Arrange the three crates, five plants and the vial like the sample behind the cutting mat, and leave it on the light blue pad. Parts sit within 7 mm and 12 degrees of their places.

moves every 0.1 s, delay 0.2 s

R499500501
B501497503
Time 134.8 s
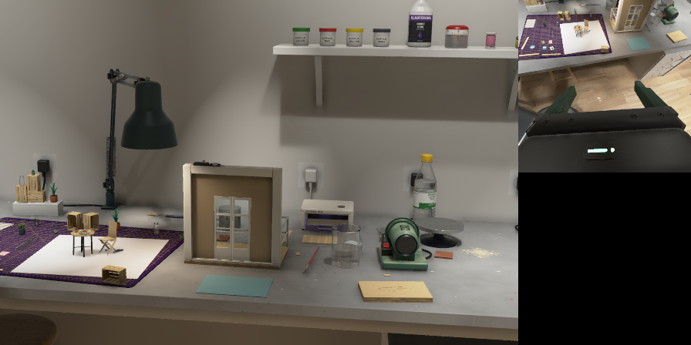C512 R378581582536564568593485465110e295491590

B505490510
B509479520
B514468530
B518460539
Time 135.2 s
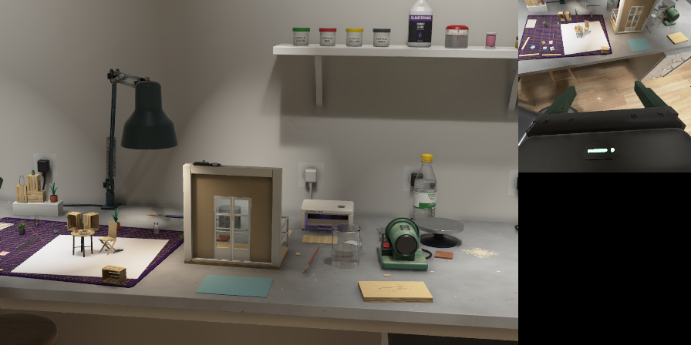C512 R379581583535564568593485466110e297491590

B522453546
B525447552
B528443556
B529441559
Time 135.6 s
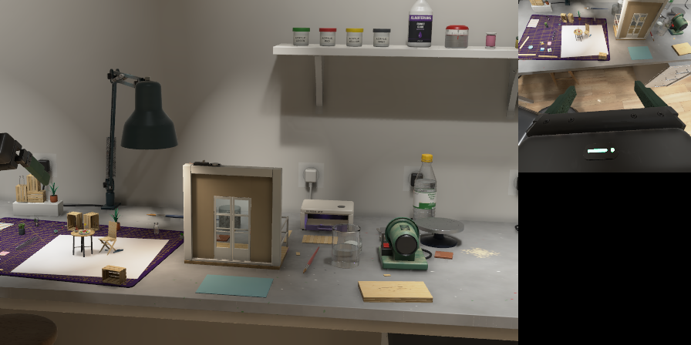C512 R400581592526564572597485479110e314491588

B529441559
B528443557
R499499501 B526446553
B523451548
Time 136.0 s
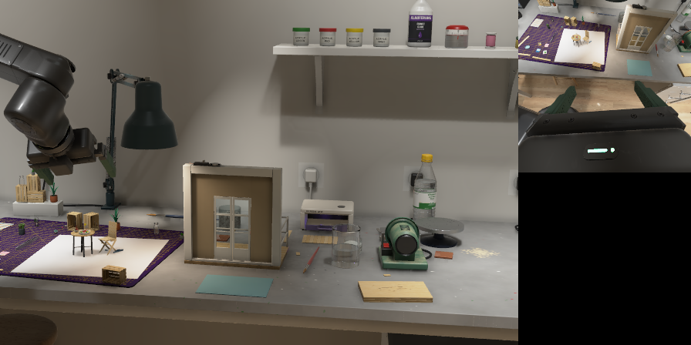C512 R423581606514564575599485494110e341491589

B520458542
B516466534
B511475525
B506485515
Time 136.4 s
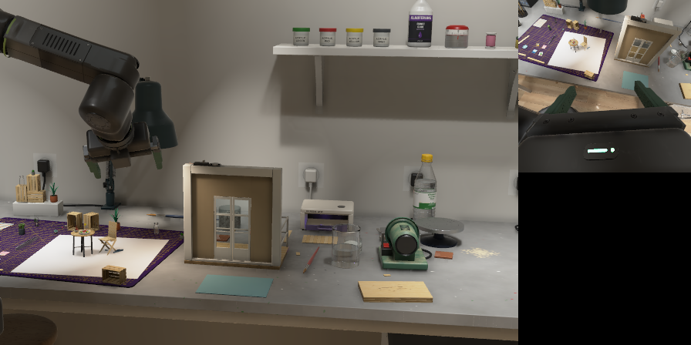C512 R443581624502564577598486510110e363490594

hold
hold
B500500500
R500502500
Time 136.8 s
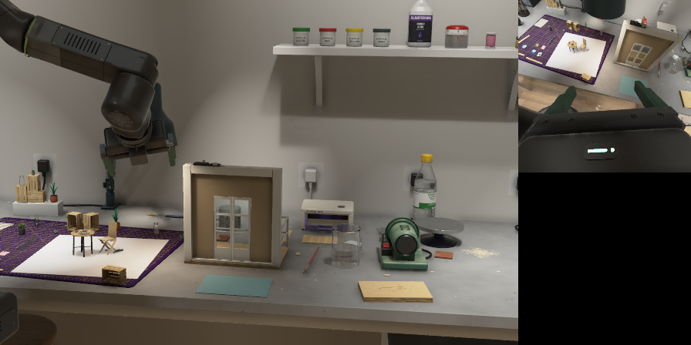C512 R447581629499564577598485514110e370490596

R501507501e502507500
R500512501e500514500
R499517500e499519500
R499522500e501521500
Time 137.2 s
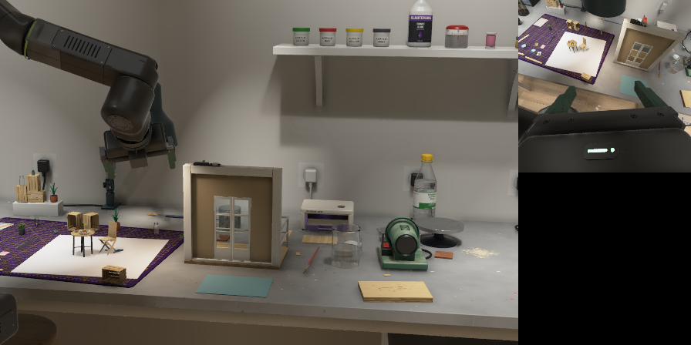C512 R448582629499564577598485514110e371491596

R499527500e504522500
R499524501e502521500
R499520501e500520500
R498519501e499520500
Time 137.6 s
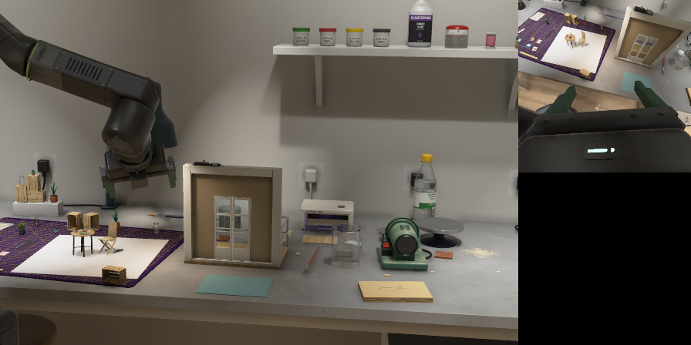C512 R448592629499564577598485514110e372500596

R498520500e500520500
R499519500e500520500
R499519500e500520500
R499520501e500520500
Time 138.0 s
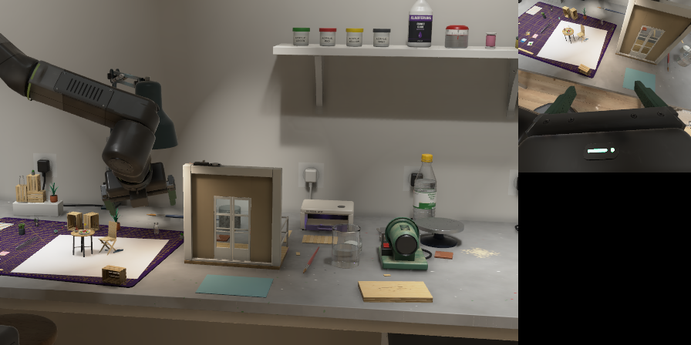C512 R447602629499564577598485514110e372509596

R499518501e499520500
R499519500e500520500
R499520500e500520500
R499520500e500520500
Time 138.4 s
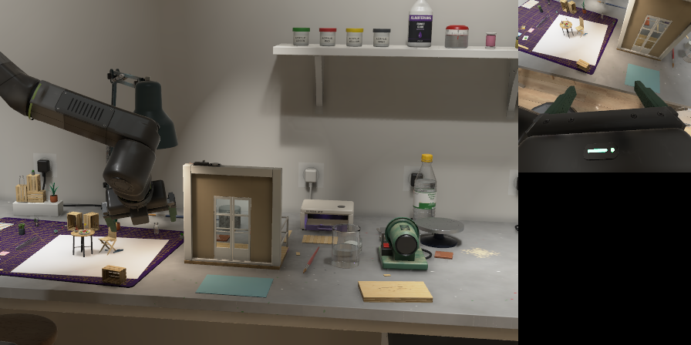C512 R448611629499564577598485514110e372518596

R499519501e499520500
R499519501e500520500
R499519501e500520500
R499516500e498520500
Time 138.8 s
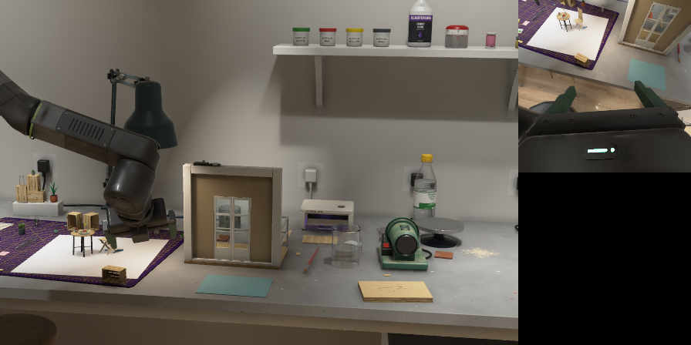C512 R447619629499564577598485514110e372527596

R499510500e496517500
hold
hold
hold
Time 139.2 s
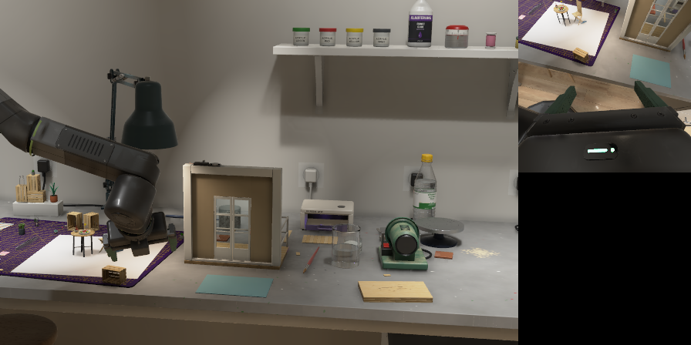C512 R447626629499564577598486514110e371535596

hold
hold
R498501502499499498500
R497502503498497497500
R495503505498494494500
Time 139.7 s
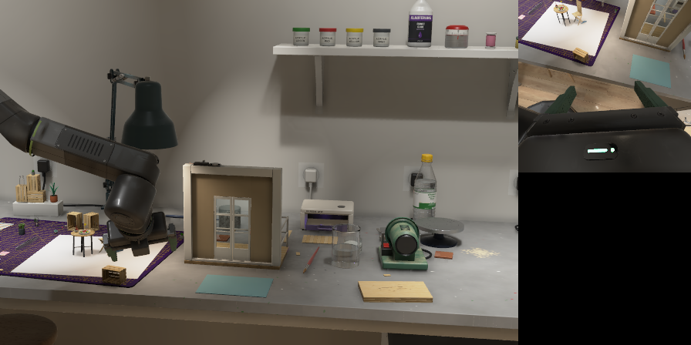C512 R447626629499564577598485514110e371535596

R494505508497492491497
R492506510495490489500
R491506510495488488495
R491506510495487488500
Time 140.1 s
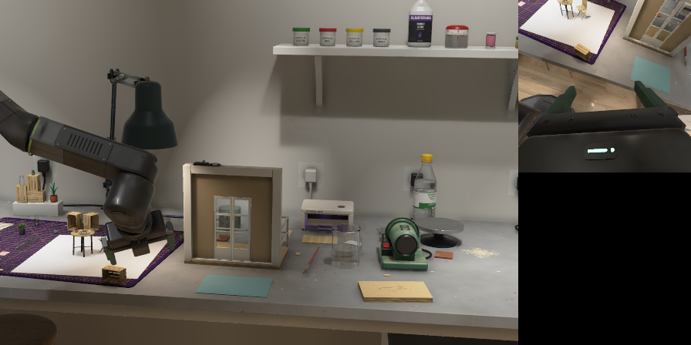C512 R446627631498566575596479521110e369535597

R491506510495487488497
R492505510495487488500
R492505509495487488500
R492505508496487488500
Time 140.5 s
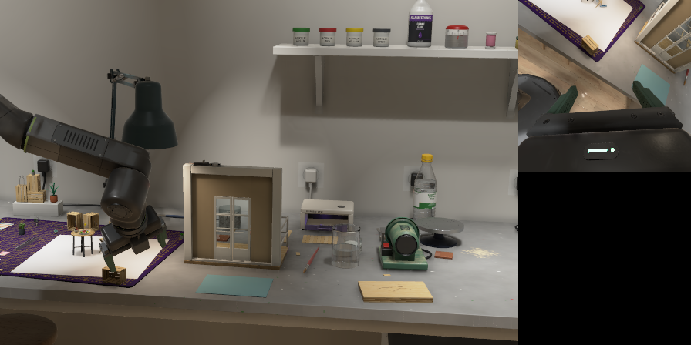C512 R442630636498573568583464542104e366535599

R492505508496487488497
R492504508496487488500
R492504508496486488500
R492504507496486489500
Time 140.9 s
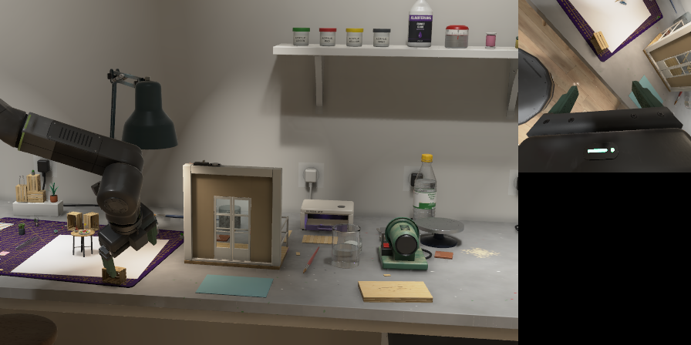C512 R439632639498578563566454560101e363534600

R493503507496487489497
R493503507496486489500
R492503507496486489500
R493503507497486488500
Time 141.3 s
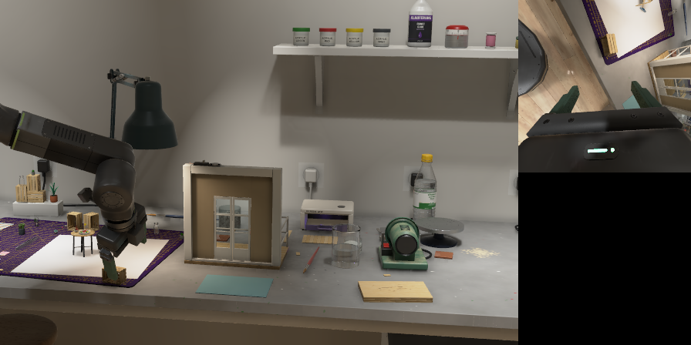C512 R436634642500582557543448574098e359534600

R493502507497486488500
R494502507496486489500
R494501507496486489496
R493501506497486489500
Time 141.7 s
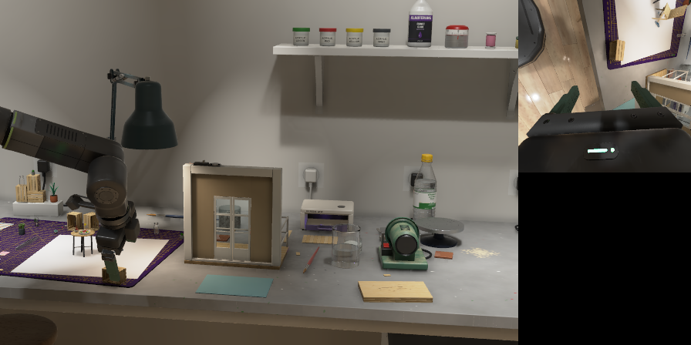C512 R433635646502585553516447583098e356533600

R493501506497486489495
R494502506497486490500
R494501507497486490500
R494500507497486489500
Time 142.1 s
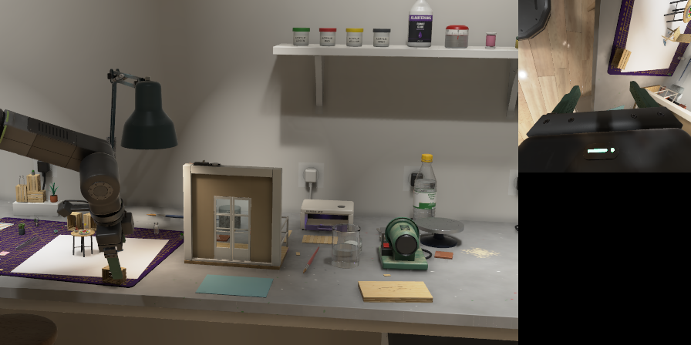C512 R431636648505587550493451587093e353533599

R494500507497485489497
R494500506497485489500
R494500507497486490500
R494499507497486490500
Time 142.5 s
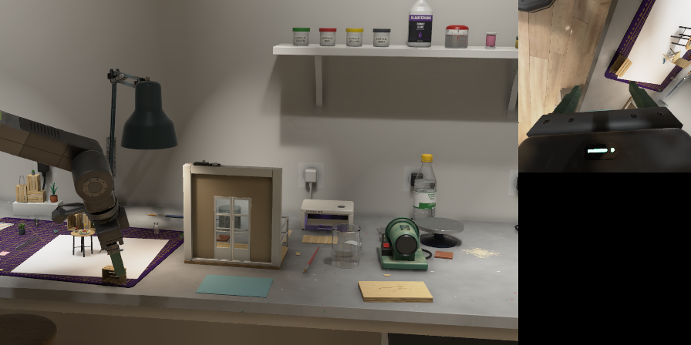C512 R429636651509588546463460584090e350533598

R494499507498485490500
R494499507498485489500
R494499507497486489496
R494499507497486490500
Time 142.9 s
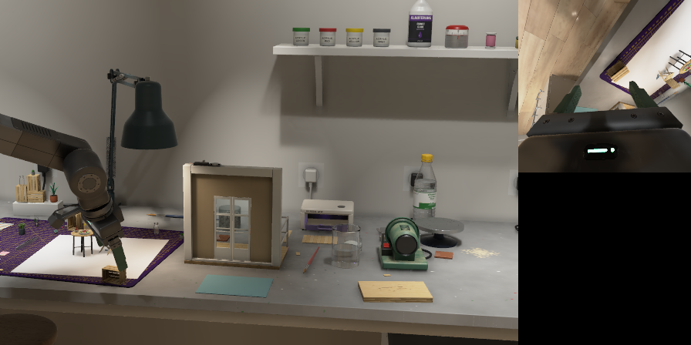C512 R426636654513588545440471574090e348533596

R494498507498485490495
R494498506498486490500
R494499506498488491500
R495499505498490493500
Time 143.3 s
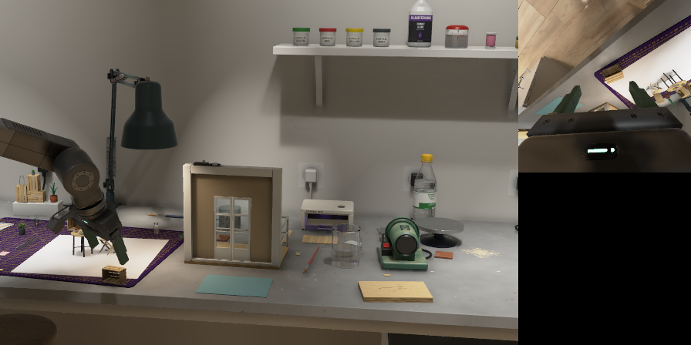C512 R424636657517588545421485560090e345533594

R497498504499492494500
R498499503499494495500
R498501503499495497500
R498503503499496498500
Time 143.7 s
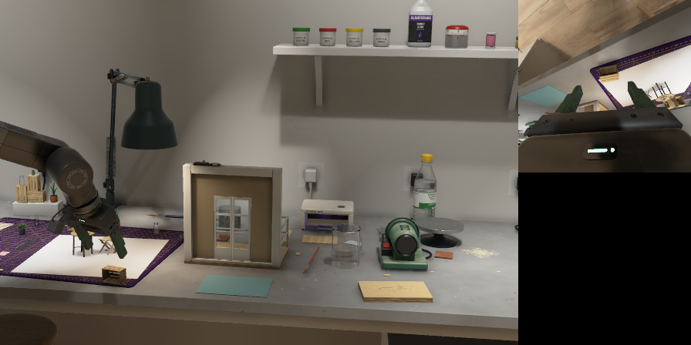C512 R422635659520587545412496547085e344533592

R500504503
R501507503
R501509504
R501510504
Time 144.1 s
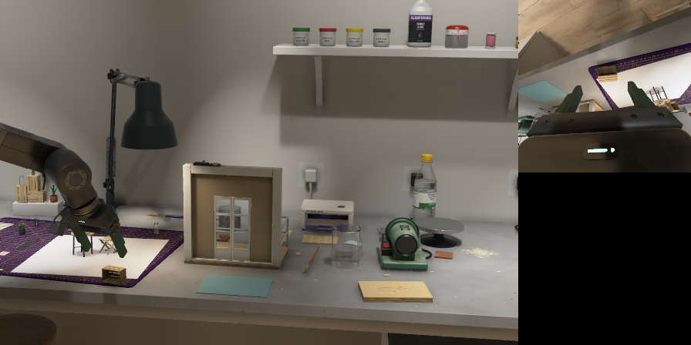C512 R421636661521587545409500541085e344533593

R502510504
R502509504
R501508504
R500505503
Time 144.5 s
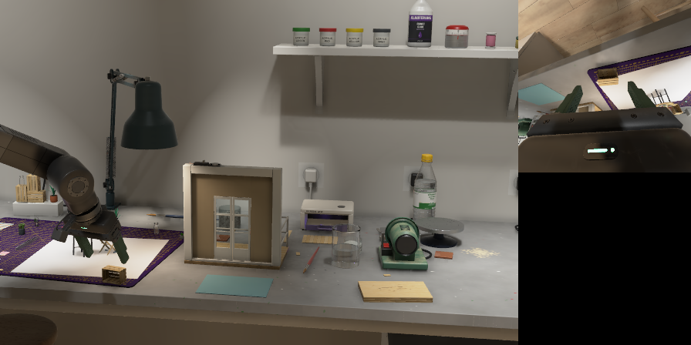C512 R422641662521587545409500542085e348533596

R500502501
R500501500
hold
hold
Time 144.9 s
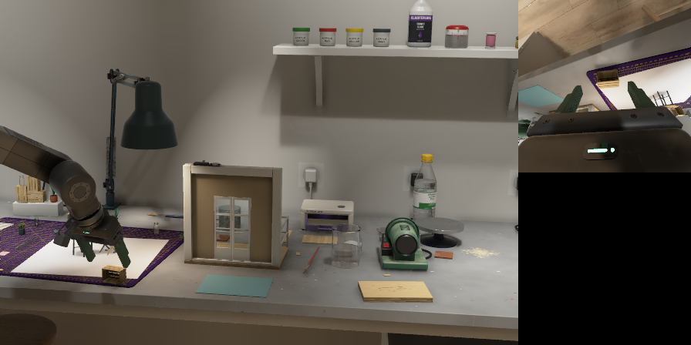C512 R423643664521587545409500542085e350533598

hold
hold
R500504504500500500497
R501509507500499500500
R501513511
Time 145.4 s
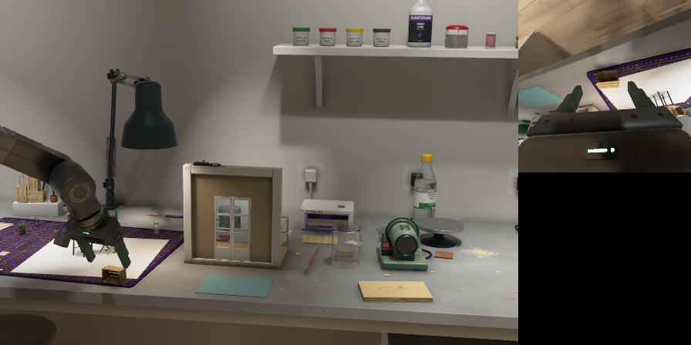C512 R423643664521587545409500542085e350533598

R502515514500499499500
R502517514500499499497
R502516512500499500500
R501511508501499500497
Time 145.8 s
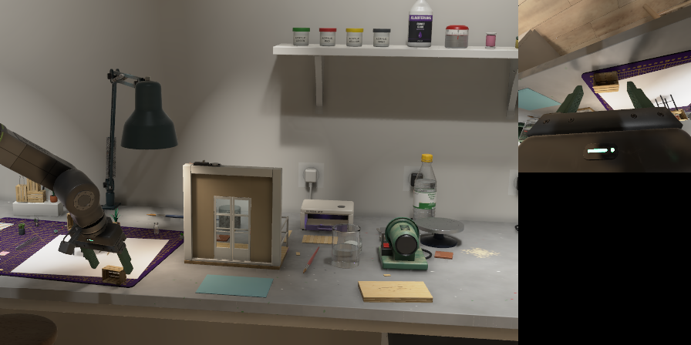C512 R423649668520587545409500541082e355534604

R500505504
R500502501500500500497
hold
R500499500500500500497
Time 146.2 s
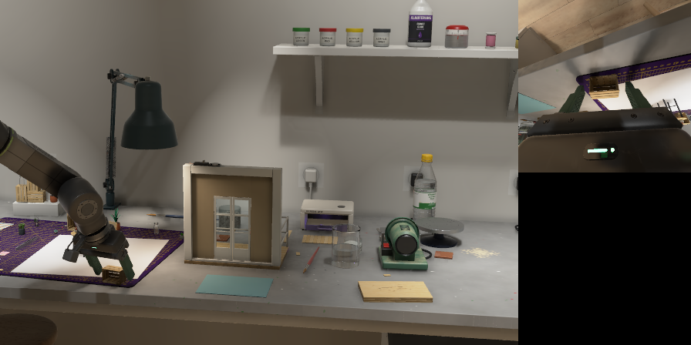C512 R424654672520586546408500539073e360534609

R499499500
R499500500500500500497
hold
R500499499500500500497
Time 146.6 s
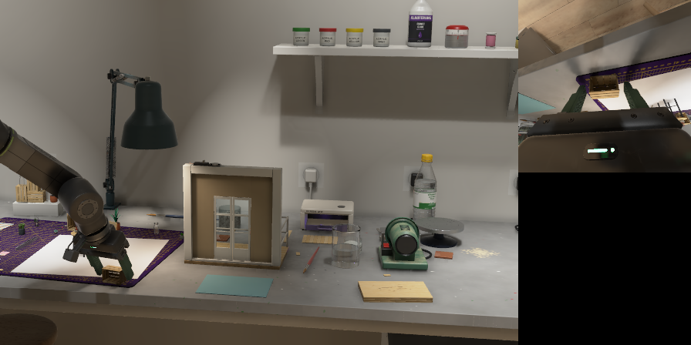C512 R424654672520586546408500539067e360534610

hold
R499500500500500500497
R499500500
R500500500500500500497
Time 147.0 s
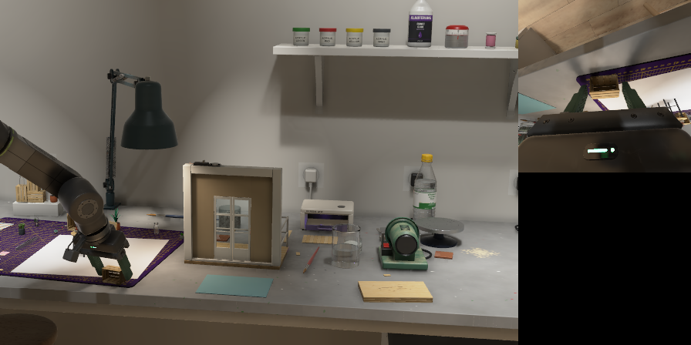C512 R424654672520587546408500539061e360534610

hold
R500500500500500500497
R499499500
R499499500500500500497
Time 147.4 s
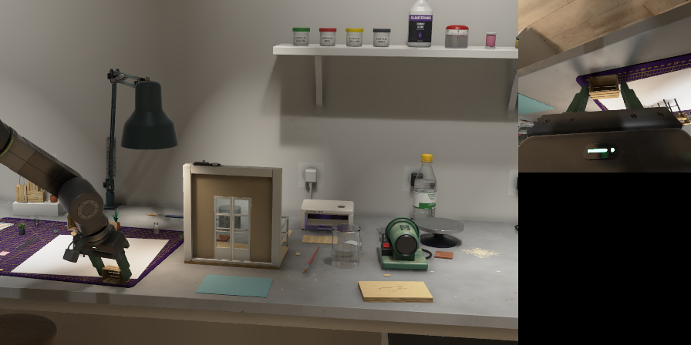C512 R424654672520587546408500539055e360534610

hold
R500500500500500500497
hold
R499500500500500500497
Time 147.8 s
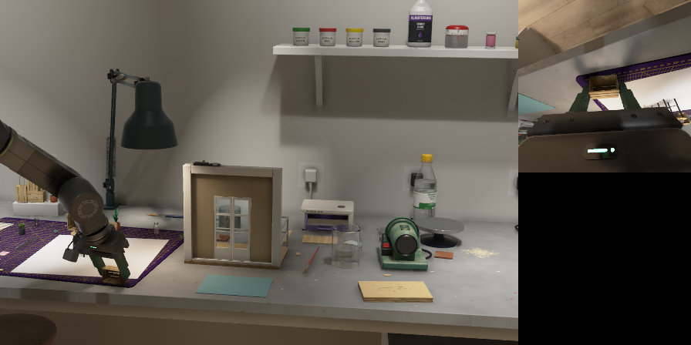C512 R424654672520587546408500539050e360534610

hold
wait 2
R500500499
hold
R500500500
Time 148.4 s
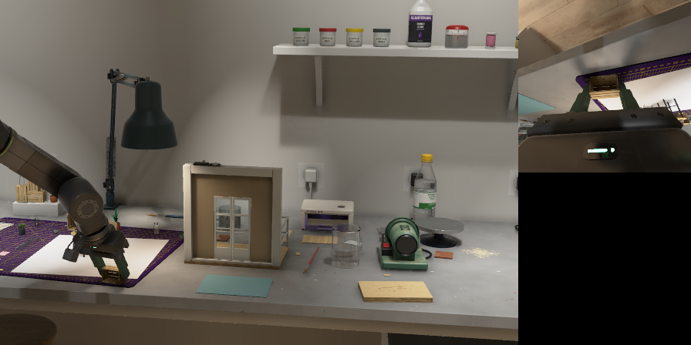C512 R424654672520587546408500539050e360534610

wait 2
R499496499
R499492499
R500485498
R502480497
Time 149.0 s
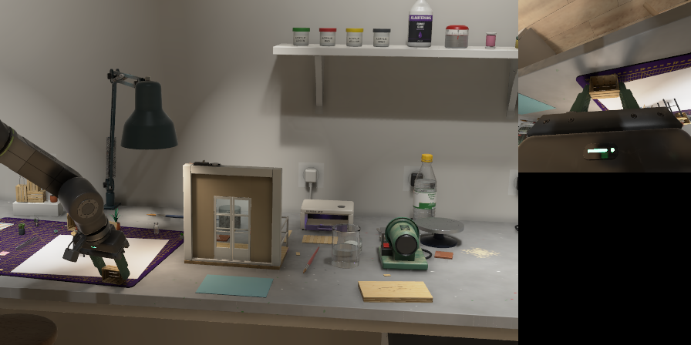C512 R424653672520587546408500539050e360534609

R509479496500502500500
R520482498500503500500
R533488500500504500500
R543494501500505500500
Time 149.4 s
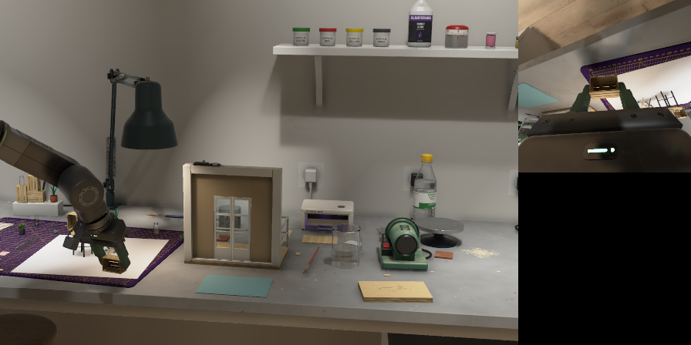C512 R426646671520587546409500540050e356534605

R550498502500506500500
R552500502500507499500
R552500501500507499500
R552499501500507499500
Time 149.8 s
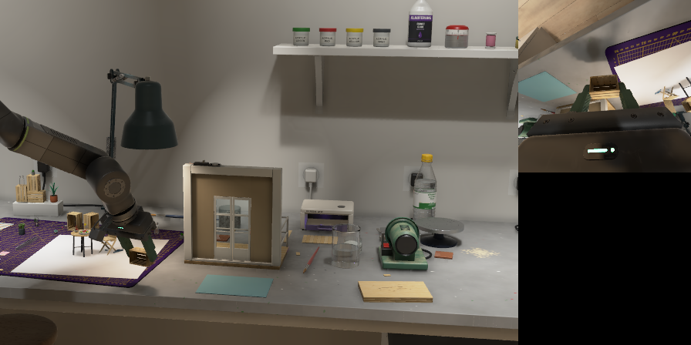C512 R440642671522587545411499546050e364535610

R551499502500507499500
R548499502500506499500
R543499501500506500500
R538500501500505500500
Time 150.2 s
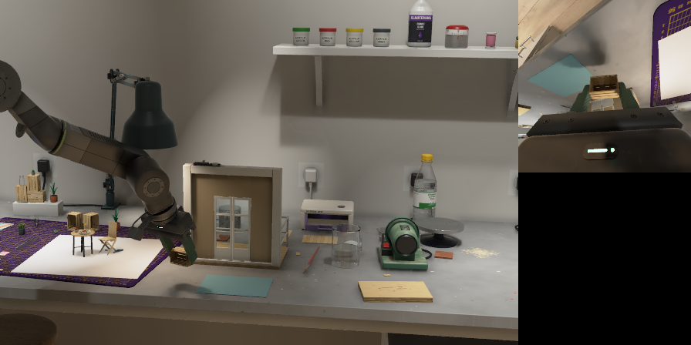C512 R464642671527587542416500555050e379539617

R530503500500504499500
R524506499500503499500
R517509498
R512512497
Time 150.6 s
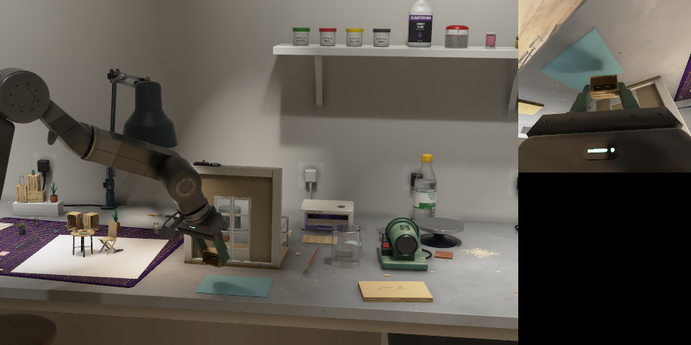C512 R484643672530587539421500562050e390545622

R509512497
R507510497
R505509497
R503506498
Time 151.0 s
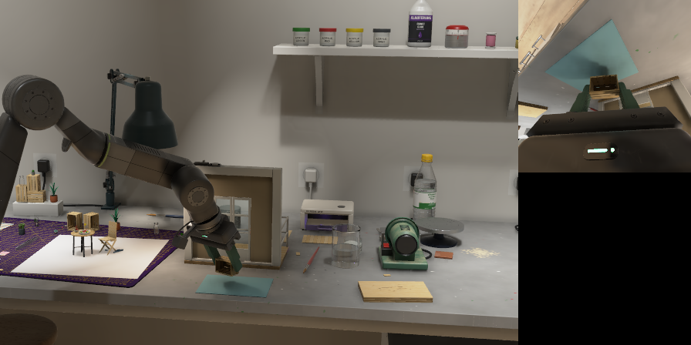C512 R490648671531587539422500563050e396548624

R501503499
R500502499
R500501499
hold
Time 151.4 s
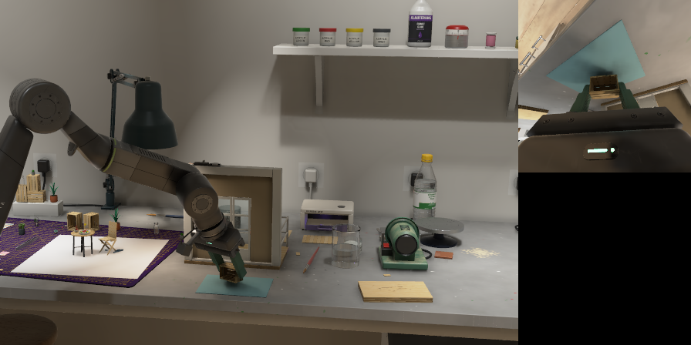C512 R492651670531587539422500563050e399550624

hold
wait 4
R498498499
hold
hold
